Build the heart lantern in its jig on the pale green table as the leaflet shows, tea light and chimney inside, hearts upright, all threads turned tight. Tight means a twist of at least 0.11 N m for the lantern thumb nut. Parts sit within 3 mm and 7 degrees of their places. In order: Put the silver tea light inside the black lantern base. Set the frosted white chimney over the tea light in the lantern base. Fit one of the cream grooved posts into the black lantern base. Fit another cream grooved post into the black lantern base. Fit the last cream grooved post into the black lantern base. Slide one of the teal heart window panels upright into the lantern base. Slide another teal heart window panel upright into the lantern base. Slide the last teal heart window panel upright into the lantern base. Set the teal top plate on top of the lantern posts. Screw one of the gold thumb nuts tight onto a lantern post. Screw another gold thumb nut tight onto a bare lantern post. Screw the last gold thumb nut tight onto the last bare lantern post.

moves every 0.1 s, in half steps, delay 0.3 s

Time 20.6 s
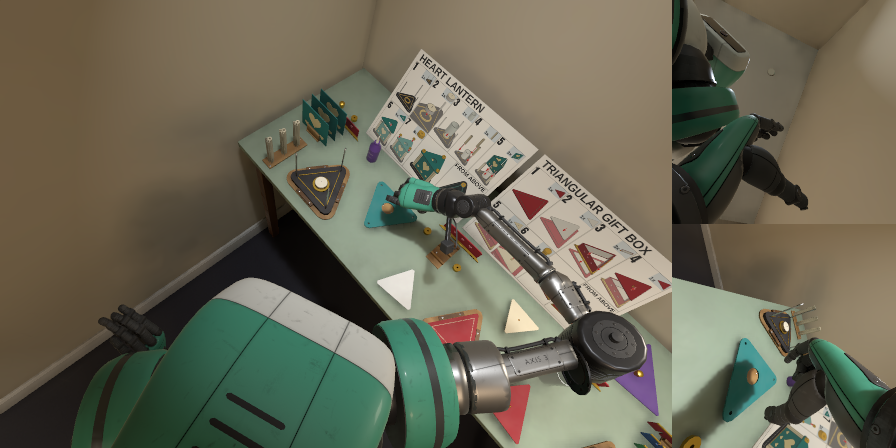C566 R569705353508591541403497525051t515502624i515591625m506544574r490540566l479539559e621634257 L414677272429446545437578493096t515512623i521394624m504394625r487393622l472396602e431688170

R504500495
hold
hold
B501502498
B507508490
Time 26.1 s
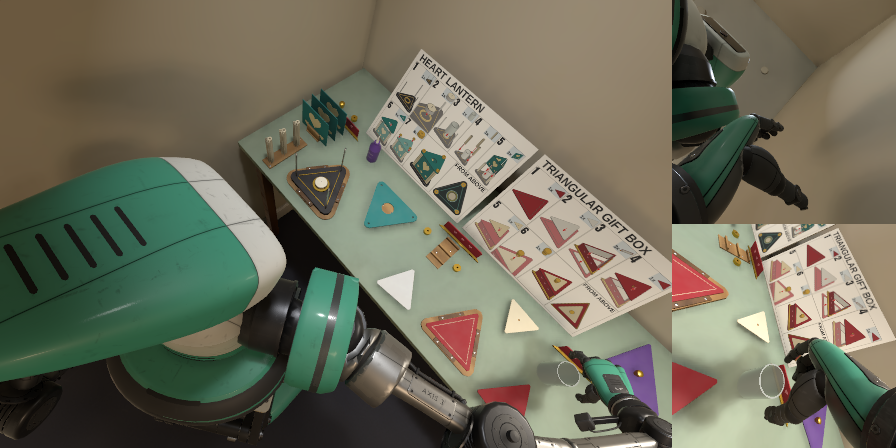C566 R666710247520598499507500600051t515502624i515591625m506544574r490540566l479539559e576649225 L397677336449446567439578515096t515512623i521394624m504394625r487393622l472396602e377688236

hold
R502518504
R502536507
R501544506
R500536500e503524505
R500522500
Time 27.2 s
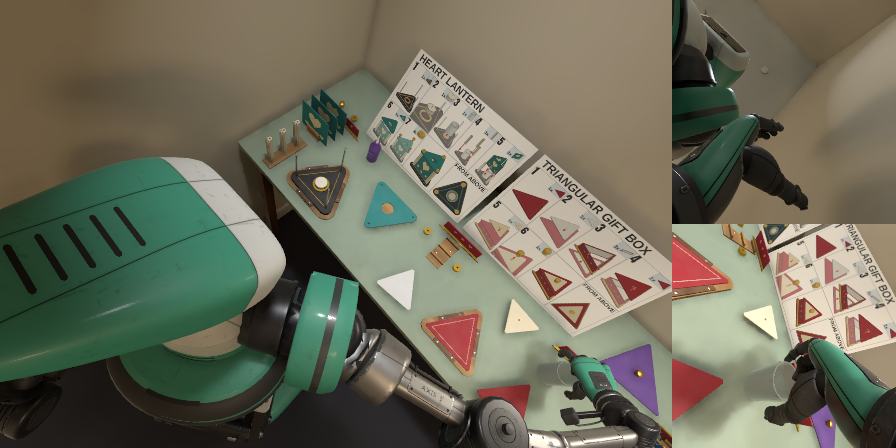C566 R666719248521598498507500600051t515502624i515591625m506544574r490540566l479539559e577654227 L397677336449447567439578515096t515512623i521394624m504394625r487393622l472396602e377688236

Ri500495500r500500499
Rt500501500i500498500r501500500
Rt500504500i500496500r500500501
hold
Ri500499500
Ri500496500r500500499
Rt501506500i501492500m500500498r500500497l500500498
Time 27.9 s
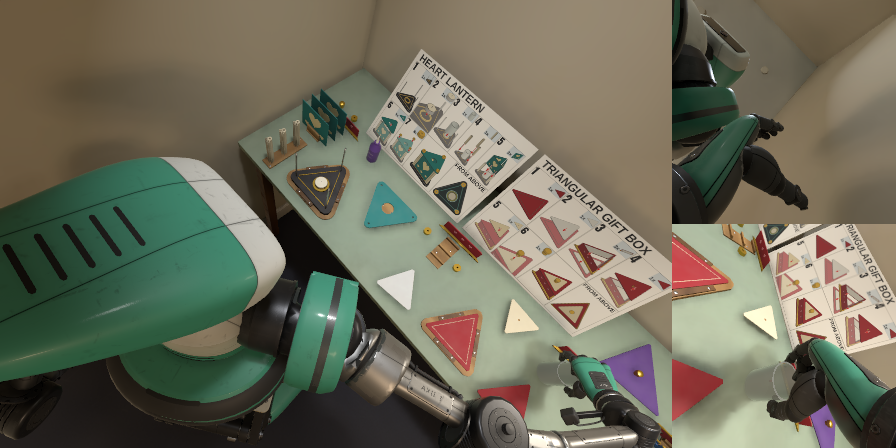C566 R666719248521598498507500600036t515511624i515581625m506544574r490540566l479539559e577654227 L397677336449447567439578515096t515512623i521394624m504394625r487393622l472396602e377688236

R500496500t501509499i501489499m500500497
R500484500m500500497r500500497l501500497
R500470500t501511499i501489499m500500497r500500497
R498464499m500500497r500500497l501501497
R497466500t500511499m500500497r500500497
R500478500m500500497r500500497l500500498
Rm500500497r500501497l500500498
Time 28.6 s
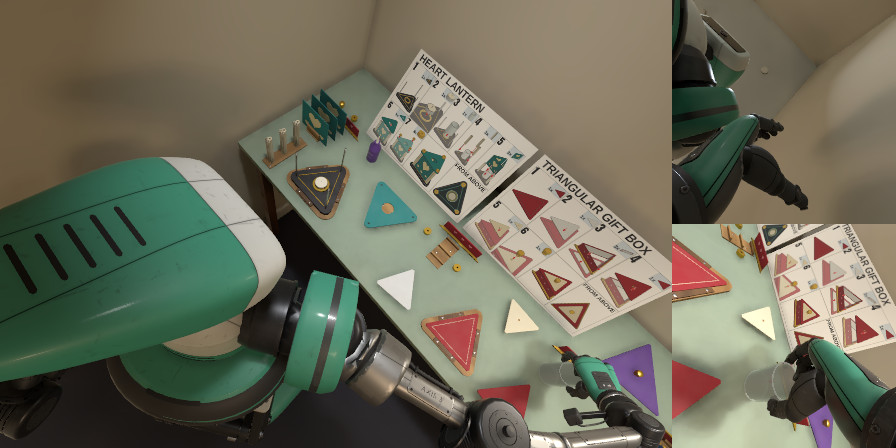C566 R667716248521598498507500600034t515512624i515579625m506544571r490540563l479539557e577653226 L397677336449446567439578515096t515512623i521394624m504394625r487393622l472396602e377688236

R502498501
Rm500500497r500501498l500501498
R496498505
R482496519499496502500
R466492539499494502500m500501498r500501499l500501499
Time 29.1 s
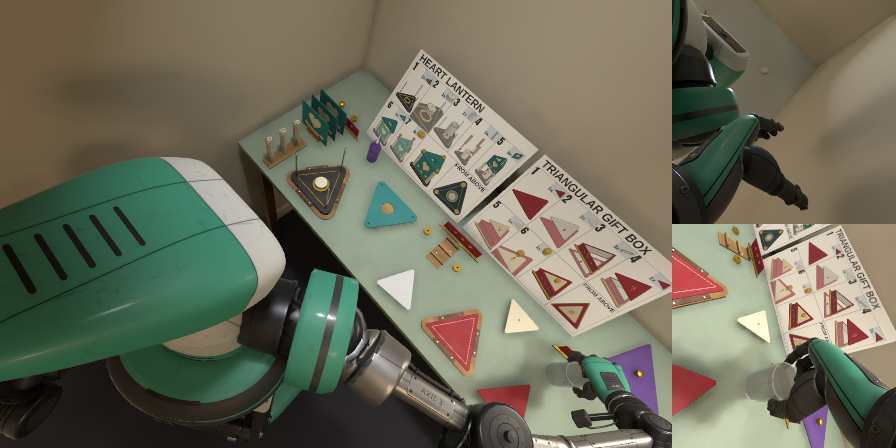C566 R666711248521598498507500600034t515512624i515579625m506544566r490540559l479540553e577651226 L397677336449447567439578515096t515512623i521394624m504394625r487393622l472396602e377688236

R447488562500490500500
R433486579501488498500
R425486589500486500500t501511499r499501499
R422486592502486501500
R423486594502484501500
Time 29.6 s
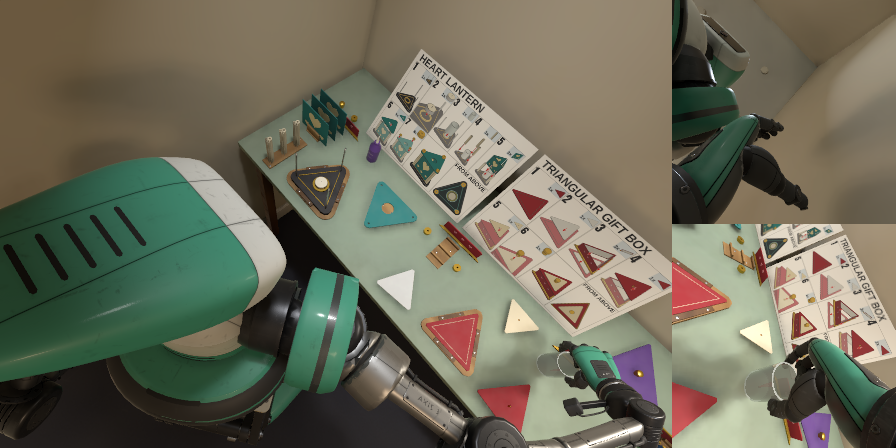C566 R660710256520598499503501600035t515512624i515579625m506545563r490541557l478541551e572649219 L397677336449446567439578515096t515512623i521394624m504394625r487393622l472396602e377688236

R422486592502484501500
R422486592502484501500e494474498
R422486592502486501500e500476503
R420486592500486503500
R419486589502484501500
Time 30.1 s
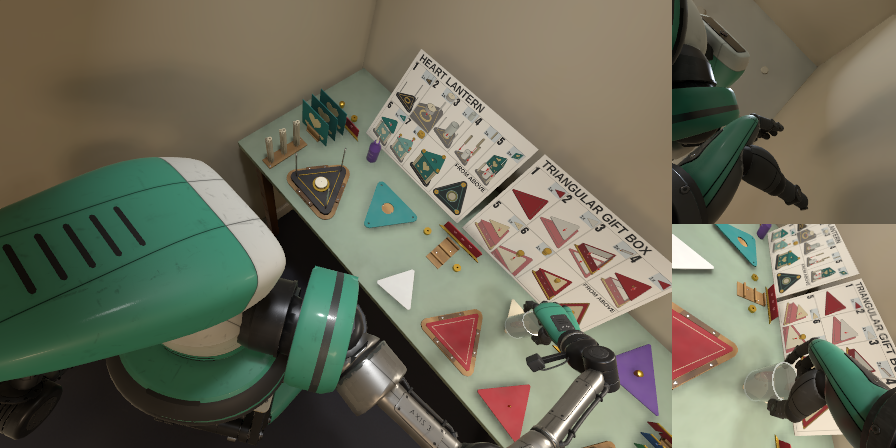C566 R641707279521598501490501599035t515512624i515579625m506545562r490542556l478542551e566644213 L397677336449447567439578515096t515512623i521394624m504394625r487393622l472396602e377688236

R418490588502484501500
R415490585502486501500
R413488584502486501500
R413490581500486500500
R411492580500484500500
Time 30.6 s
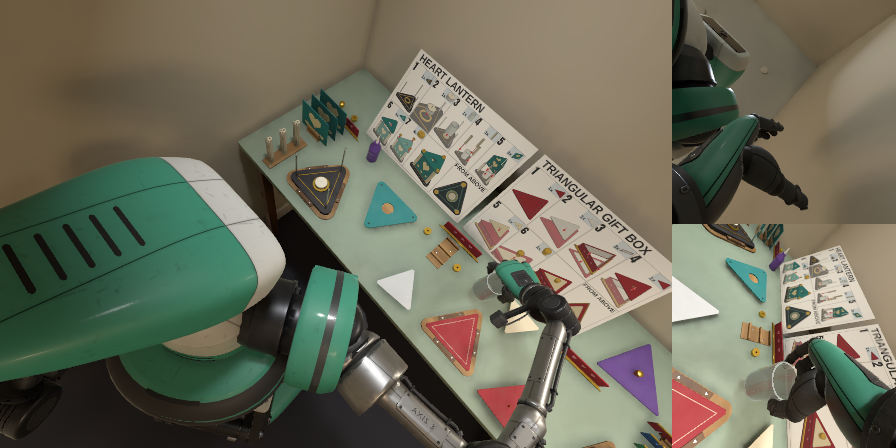C566 R620704302520598504477500597035t515512624i515579625m506545562r490542556l478542551e567638215 L397677336449447567439578515096t515512623i521394624m504394625r487393622l472396602e377688236

R410494579502484501500
R407494576502486501500
R405494575502486501500
R404494574500486500500
R402496572500486500500
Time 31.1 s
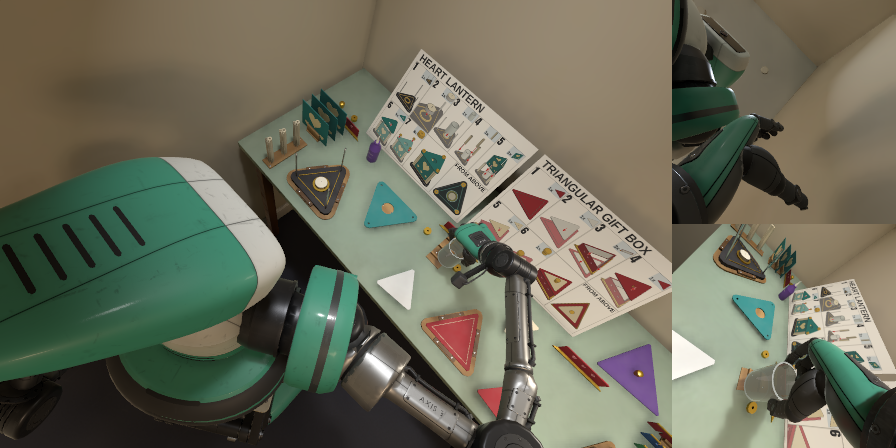C566 R597701324519598507464500593035t515512624i515579625m506545562r490542556l478542551e573636222 L397677336449447567439578515096t515512623i521394624m504394625r487393622l472396602e377688236

R400498568502486501500
R399498567502486501500
R400498565502486501500
R398500564500486500500
R397500563500486500500
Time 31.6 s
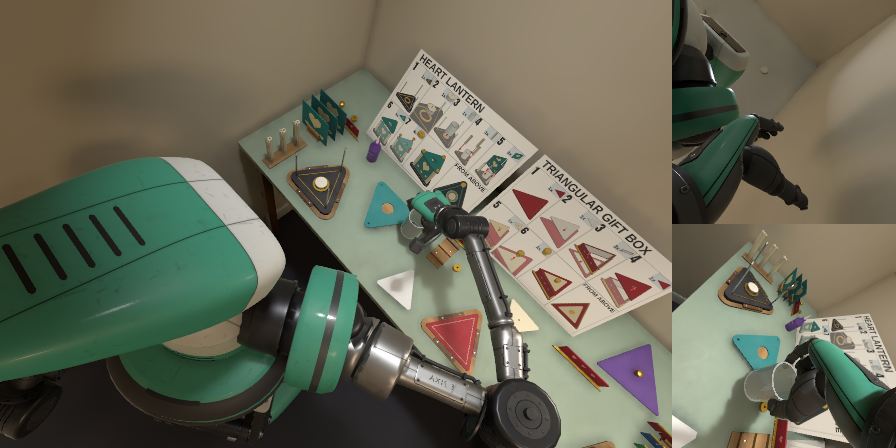C566 R572701342517598509453500588035t515512624i515579625m506545562r490542556l478542551e581639236 L397677336449447567439578515096t515512623i521394624m504394625r487393622l472396602e377688236

R397500563502486501500
R397500563502488501500
R395500562502488501500e495548610
R397500563503486500500e486540612
R397500563501486498500e477534613
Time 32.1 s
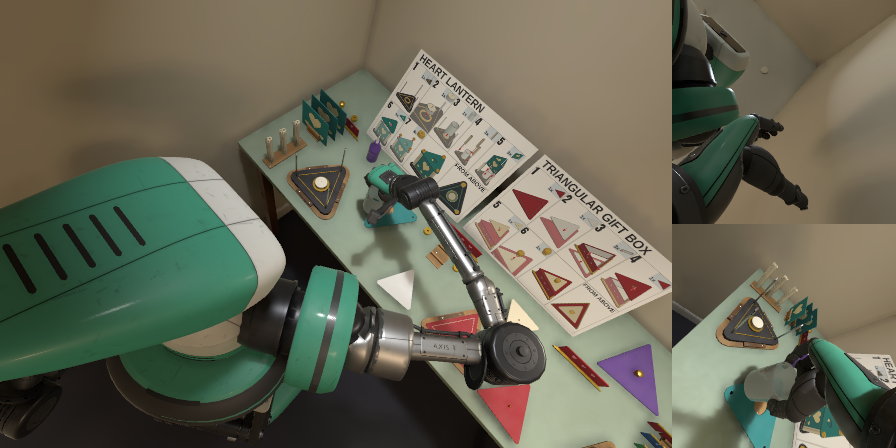C566 R546701359516598511442500582035t515512624i515579625m506545562r490542556l478542551e588650258 L397677336449447567439578515096t515512623i521394624m504394625r487393622l472396602e377688236

R399506560500486500500e468530608
R410514553502488501500e464530592
R441526534
R473534514
R496526502502498501500
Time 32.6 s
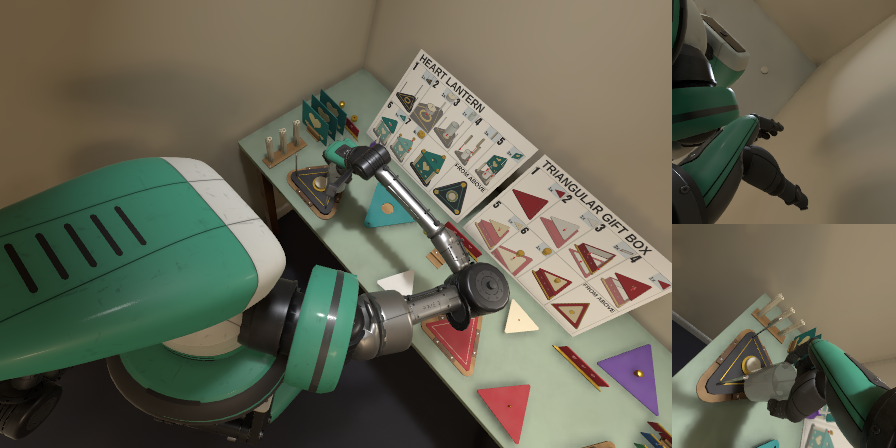C566 R519701375514598513433500574035t515512624i515579625m506545562r490542556l478542551e583660288 L397677336449447567439578515096t515512623i521394624m504394625r487393622l472396602e377688236

hold
R500500500500500500500
hold
hold
R501500498
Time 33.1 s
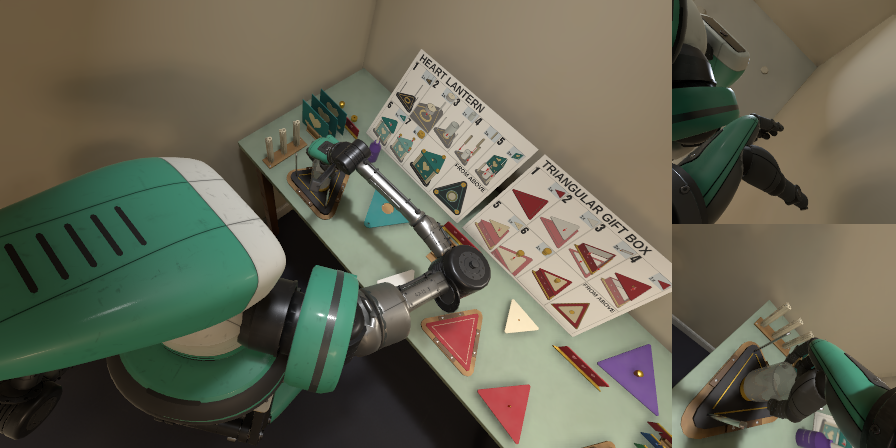C566 R511707380513598514430499572035t515512624i515579625m506545562r490542556l478542551e580665295 L397677336449447567439578515096t515512623i521394624m504394625r487393622l472396602e377688236

R501504498
R501508498501500498500
R501510498
R501510498
R501510498
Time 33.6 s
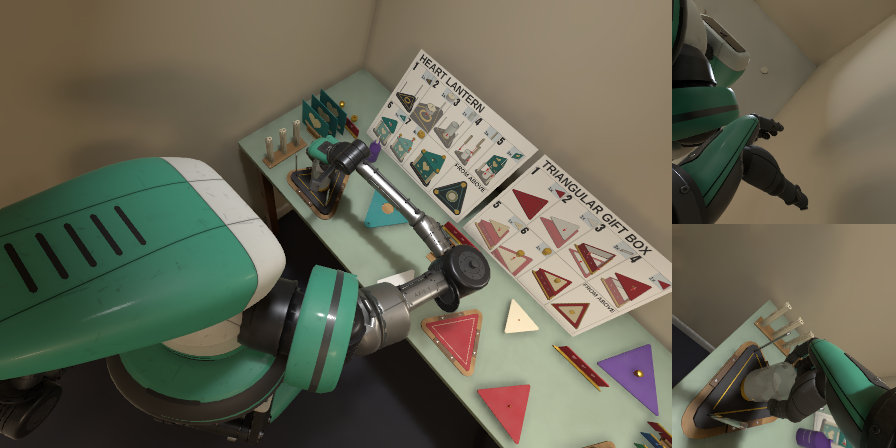C566 R511708380513598514431499572035t515512624i515579625m506545562r490542556l478542551e579665295 L397677336449447567439578515096t515512623i521394624m504394625r487393622l472396602e377688236

R501510498501500498500
R501510498
R500510497
R501510498
R500510500
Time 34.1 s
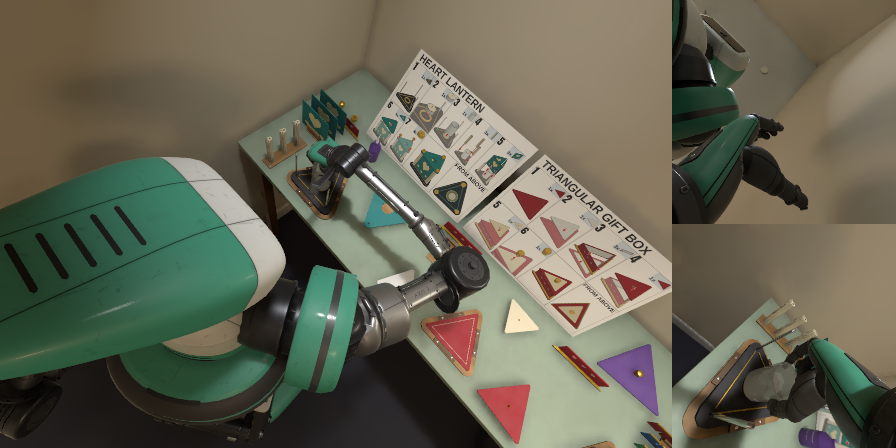C566 R512710380514598515431499572035t515512624i515579625m506545562r490542556l478542551e579666294 L397677336449447567439578515096t515512623i521394624m504394625r487393622l472396602e377688236

R500510500
R498510499
hold
R500498500
hold
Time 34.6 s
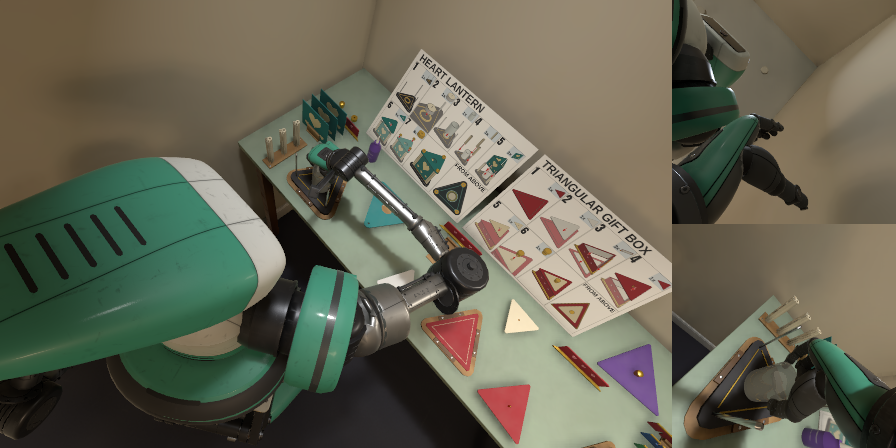C566 R512713380515598515431499572035t515512624i515579625m506545562r490542556l478542551e579667294 L397677336449447567439578515096t515512623i521394624m504394625r487393622l472396602e377688236

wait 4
R500500500t500509499i500492499r500501500
Rt500503500i500497500
Rt500499500i500501500r500499500
Rt500499500r500499500
Rt500498500i500502500
Rt500498500i500502500
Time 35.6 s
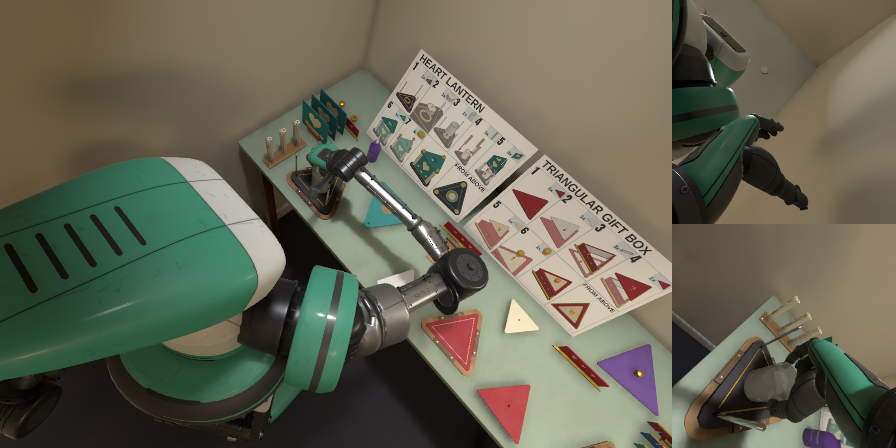C566 R512714380515598515431499572037t515511624i515581625m506545562r490542556l478542551e579667294 L397677336449447567439578515096t515512623i521394624m504394625r487393622l472396602e377688236

Rt500495500i500506500m500500501r500500501l500500501
Rt500495500i500506500m500499506r500500503l500500503
Ri500505500m500500507r500499503l500499503
Rm500500506r500499507l501498505
R500498500m500500506
R500482500m500499505l500500503
R497462503t500503500i500498500r500500503l500499503
R481452523499500502500t500509500i500492500m500500502
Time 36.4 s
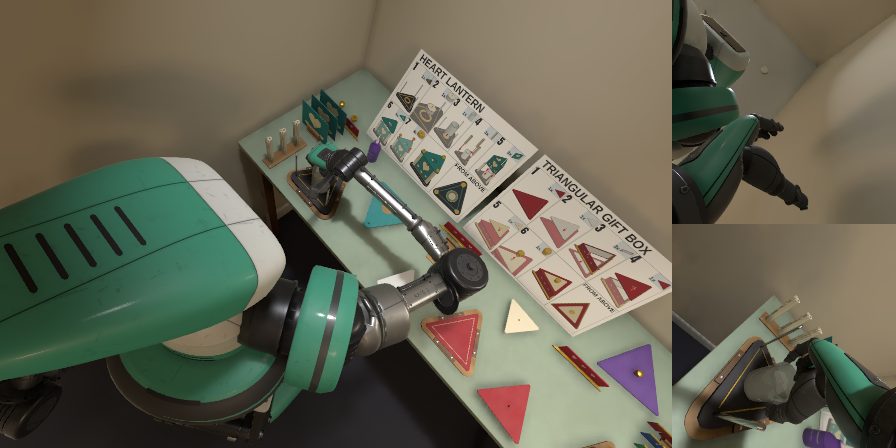C566 R512714380515598515431499572046t515505624i515588625m506544569r490541560l478540555e579667294 L397677336449447567439578515096t515512623i521394624m504394625r487393622l472396602e377688236

R462454546496500505500t500512500i500488500
R447460568495502506500t500512500i500488500
R438468579495502506500t500510500i500488500
R431472578495502506500t500509500i500495500
R428472573494502508500t500499500
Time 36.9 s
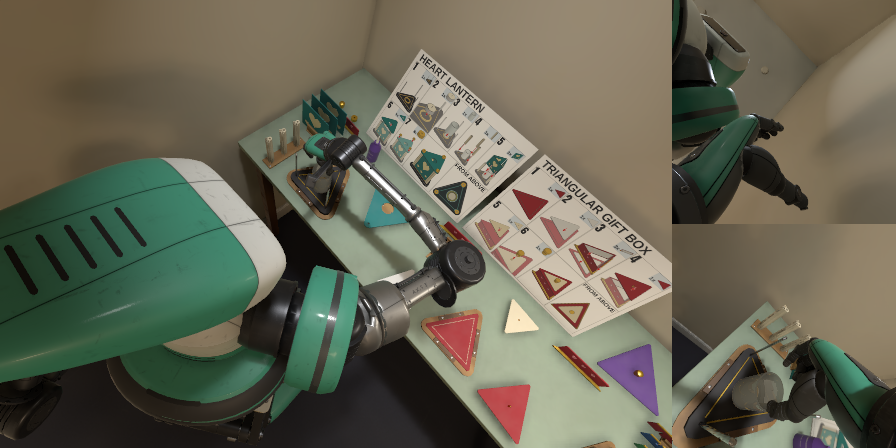C566 R508705384513598514431499572035t515512624i515581625m506544574r490540566l478539559e577666300 L397677336449446567439578515096t515512623i521394624m504394625r487393622l472396602e377688236

R418472557492504509500t500502500i500494499m500500499r500500499e429488568
R410476535491504511500t500499500i500498500m500499500r500499500e432486558
R408488505491504511500m500499500r500499500e447494539
R419504483491504511500t501506499i501495499m500500499r500500499l501501499
R450520479494502508500t500501500i500499500m500501500r500501500l501500500
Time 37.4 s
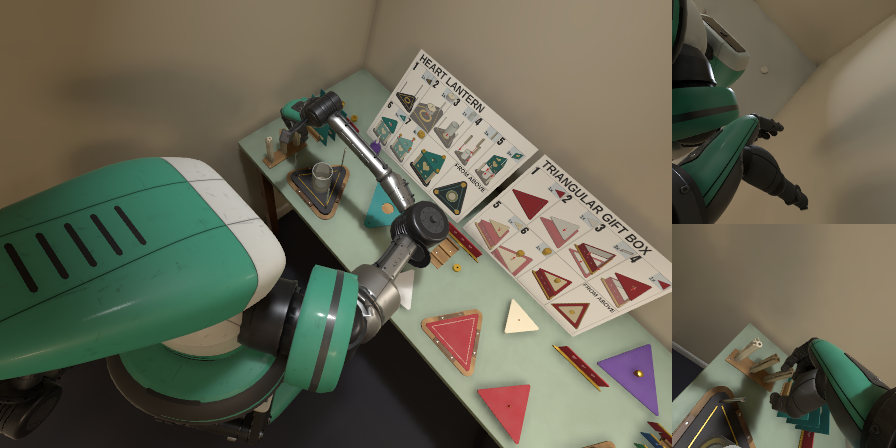C566 R490698402507600507432500573022t515520624i515571625m506544574r490540566l478539559e560664320 L397677336449447567439578515096t515512623i521394624m504394625r487393622l472396602e377688236

R480530489t500504499i500496499
R497524497t500500501i499503501m500500501r500500501l500500501
hold
hold
R500500500i500501500
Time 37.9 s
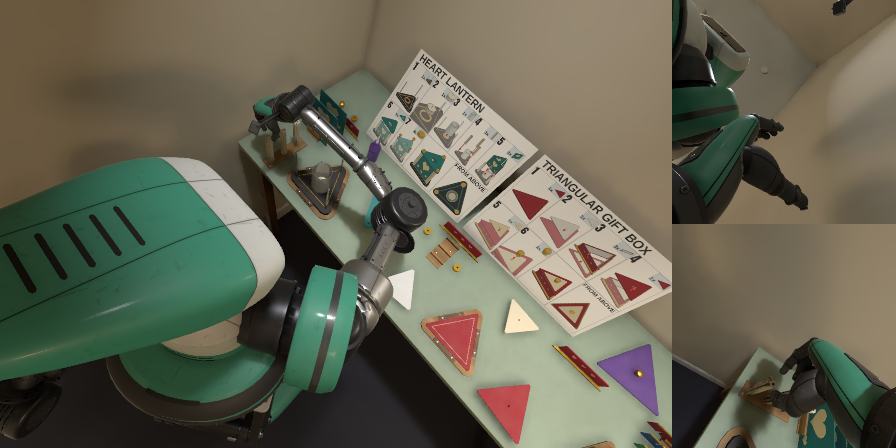C566 R473700401500600500434500575016t515524624i516567625m506544574r490540566l479539559e551666326 L397677336449447567439578515096t515512623i521394624m504394625r487393622l472396602e377688236

hold
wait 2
R501502498
hold
R500500500
hold
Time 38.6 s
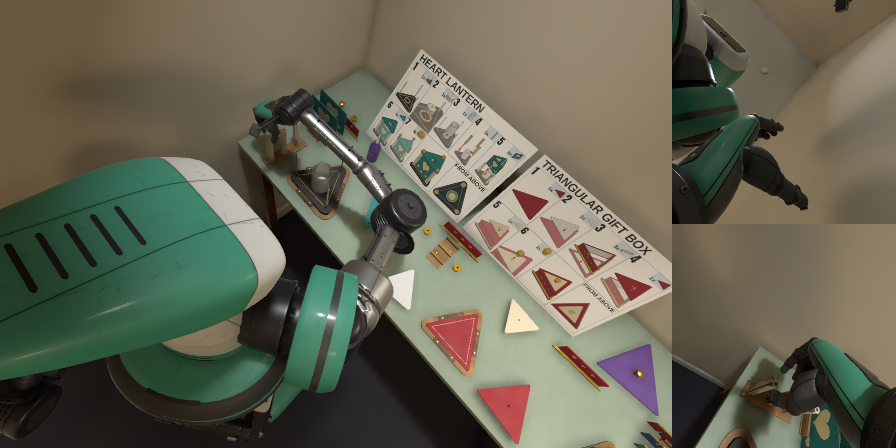C566 R473701401500600500434500575017t515524625i515569626m506543574r490540566l479539560e551666326 L397677336449447567439578515096t515512623i521394624m504394625r487393622l472396602e377688236

hold
R500516500
R500532500
R501542498
R502536501500502500500
R502524501
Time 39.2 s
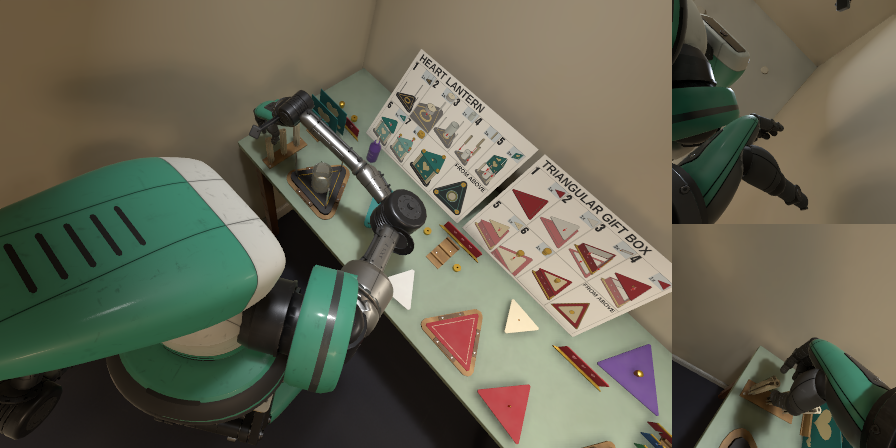C566 R473704401500600500434500575017t515524625i515569626m506543574r490540566l479539560e551667326 L397677336449447567439578515096t515512623i521394624m504394625r487393622l472396602e377688236

hold
hold
Rt500505500i500497500
Rt500510500i500491500
Rt500508500
Rt500507498i500494498m500500499r500500499l500500499
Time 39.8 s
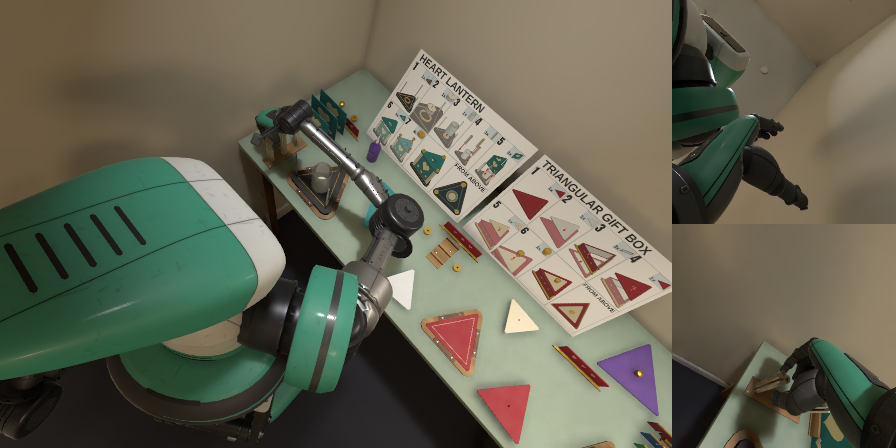C566 R474710401500600500434500575017t515524625i515569626m506543574r490540566l479539560e551670325 L397677336449447567439578515096t515512623i521394624m504394625r487393622l472396602e377688236

Rt500502500i501497500m499500500r499500500l501500500
Rt500501500i500498500r499500500l501500500
Rt500505499i501494499m500500499r500500499l500500499
Rt500510497i501490497m501500497r501500497l500500497
R500496500t501511496i502490496
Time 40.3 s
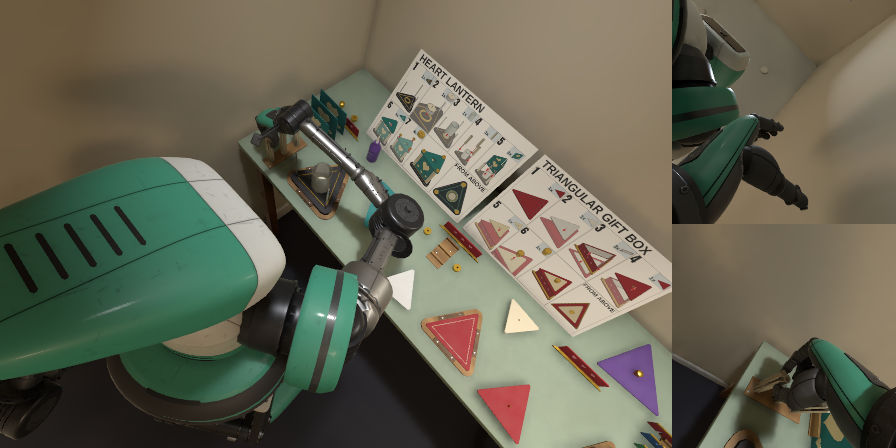C566 R473710401500600500434500575003t515534624i516561625m506543574r490540566l479539559e551670325 L397677336449447567439578515096t515512623i521394624m504394625r487393622l472396602e377688236

R500482500t501511497i502489497m500500497r500500497l501501497
R500466500m500500497r500500497l501501498
R500458500i501490497m500500497l501501498
R500462500m500500497r500500497l500500498
R500476500
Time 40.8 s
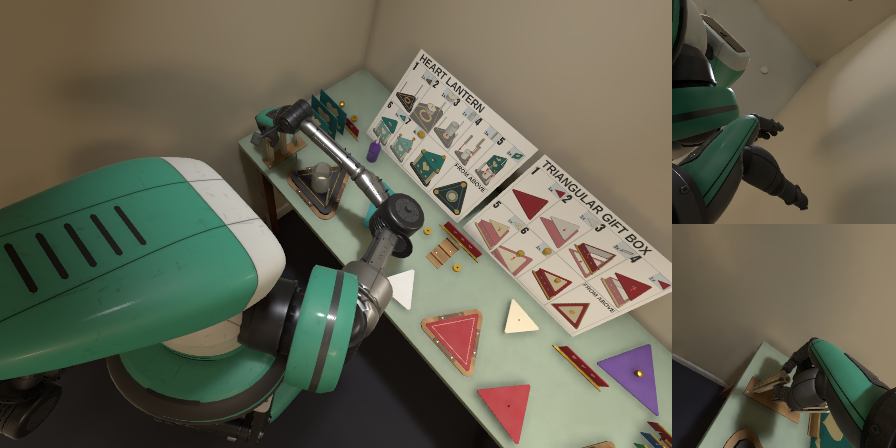C566 R474709401500600500434500575001t515535624i516558625m507544571r490540563l479539557e551670325 L397677336449447567439578515096t515512623i521394624m504394625r487393622l472396602e377688236

Rm500500497r500501497l500500498
hold
R500498500
Rm500500497r499501498l500501498
hold
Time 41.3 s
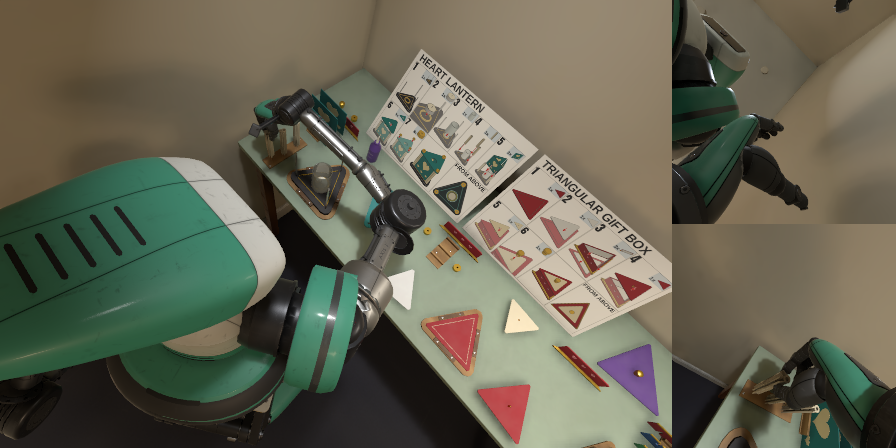C566 R474701401500600500434500575001t515535624i516558625m507544567r490540559l479540554e551667326 L397677336449447567439578515096t515512623i521394624m504394625r487393622l472396602e377688236

hold
R498498499m500501499r500502499l500501499
hold
hold
hold
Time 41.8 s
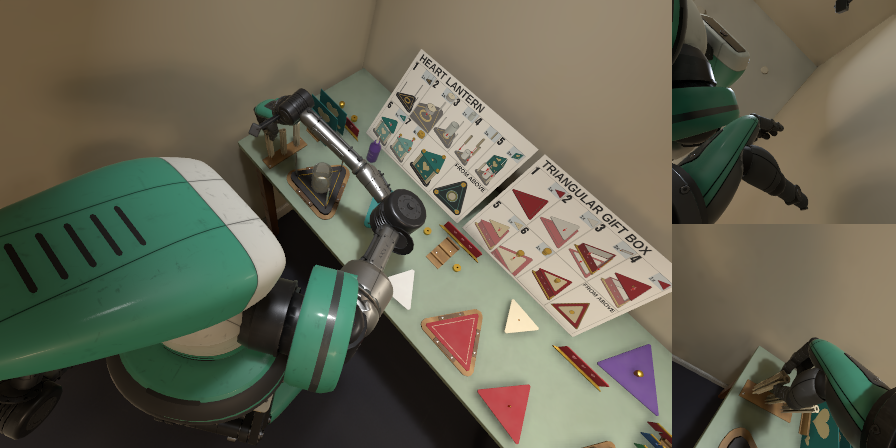C566 R474701401500600500434500575001t515535624i516558625m507544563r490542556l478541551e551667326 L397677336449447567439578515096t515512623i521394624m504394625r487393622l472396602e377688236

R505492488500512500500e512490495
R507482475500524500500
R511470458500538500500
R513466449500548500500
R516460443500554500500
R514458442500556500500
